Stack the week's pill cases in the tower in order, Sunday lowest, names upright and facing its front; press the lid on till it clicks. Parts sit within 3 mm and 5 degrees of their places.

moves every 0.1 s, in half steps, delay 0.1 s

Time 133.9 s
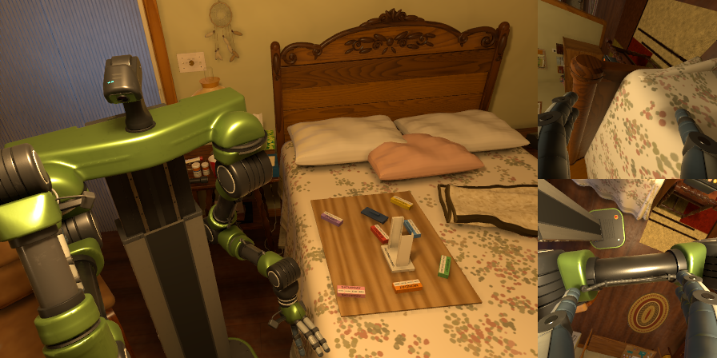C533 R399616368500600500550500414126t500425646i512574647m488574647e424640326 L512750405541559431464581547126t500575645i512426647m488426647e440712501

hold
hold
hold
hold
Lt500497500i500502500m500502500
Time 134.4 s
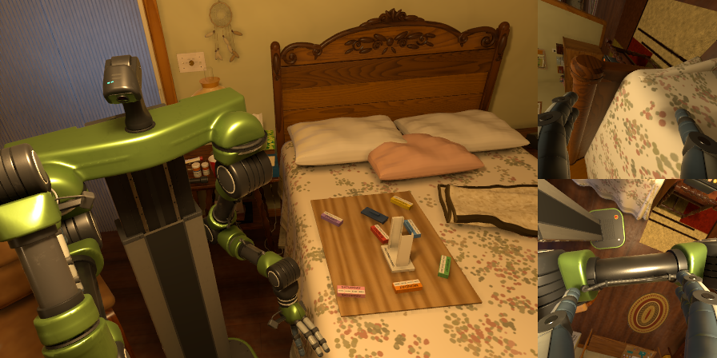C533 R399616369500600500550500414126t500425646i512574647m488574647e424640326 L512750405541559431464581547126t500575645i512426647m488426647e440711501

Lt500495500
Lt500480505i500503500m500503500
Lt500473506i500503500m500503500
Lt500473504
Lt500472501
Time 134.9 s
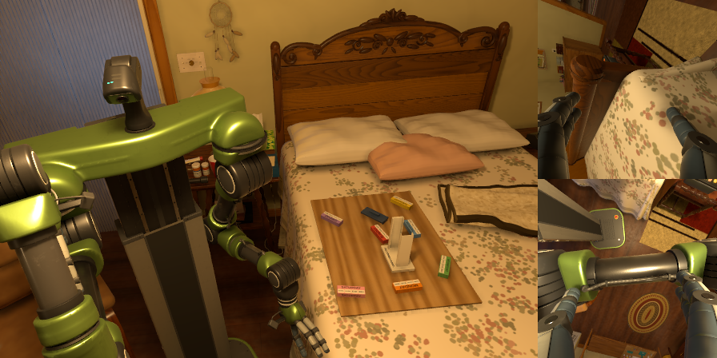C533 R399616369500600500550500414126t500425646i512574647m488574647e424640326 L512750405541559431464581547106t500554650i512430647m488430647e440711501

Lt500473499
Lt500473496
Lt500474494
Lt500475491
Lt500479491
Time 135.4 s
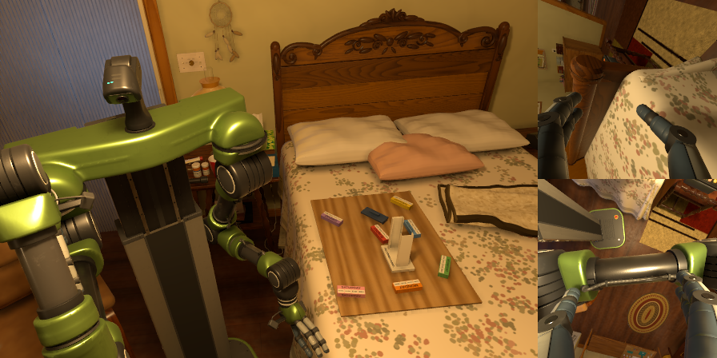C533 R399616369500600500550500414126t500425646i512574647m488574647e424640326 L512750405541559431464581547066t500514647i512431647m488431647e440711501

Lt500486493
hold
hold
hold
hold
L499498502
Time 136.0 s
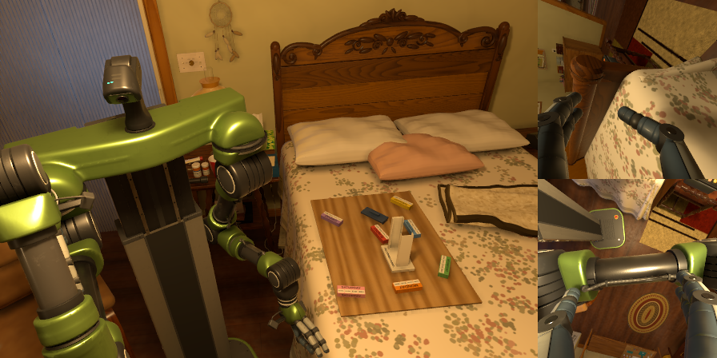C533 R399616369500600500550500414126t500425646i512574647m488574647e424640326 L512750405541559431464581547048t500496639i512431647m488431647e440711501

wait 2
L536502494510494499500
L577506486520488496500
L622500482530478496500
L649492484534470496500
L663478497531464493500
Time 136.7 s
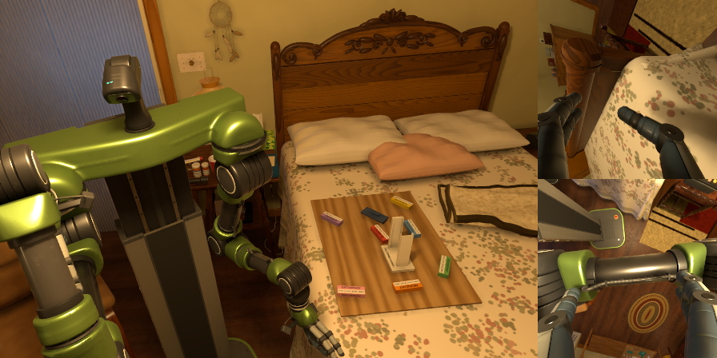C533 R399616369500600500550500414126t500425646i512574647m488574647e424640326 L528750403548567443461574554048t500496639i512431647m488431647e450720486

L666468515524460491500
L657470547518460491500
L645476577512460492500
L623486610509462493500
L603490635505464495500
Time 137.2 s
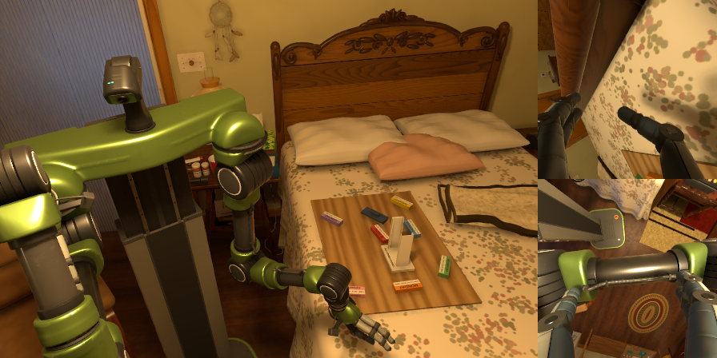C533 R399616369500600500550500414126t500425646i512574647m488574647e424640326 L560746413564570467450570551048t500496639i512431647m488431647e466726467

L583488653503464495500
L567482662501464496500
L554476666498464494500
L544472668496464495500
L536470671496464495500
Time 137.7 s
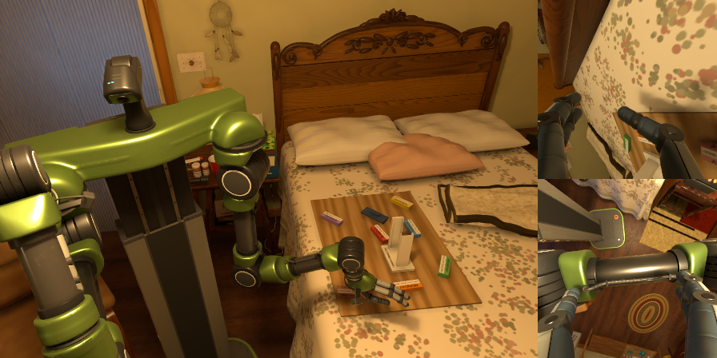C533 R399616369500600500550500414126t500425646i512574647m488574647e424640326 L574743442571568482441571539048t500496639i512431647m488431647e468726464

L531470672496464495500
L527470673498464492500
L523470674498466492500
L519470676498466492500
L517468676498468492500
